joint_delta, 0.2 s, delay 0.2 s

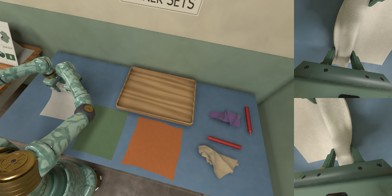R joints 68 9 -60 69 95 -123 3, 561 -68 53, -1 -1 -100, 100 -3 -1, 46. L joints 74 11 -70 69 99 -113 -2, 565 61 55, 1 -2 -100, -100 3 -1, 46. Torso joints 286. Base. Camera 118 -584 874, 53 7 -85, 22 -97 5

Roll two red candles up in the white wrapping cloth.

R550509495526585435565495 L550508501526576439552495 B500500500
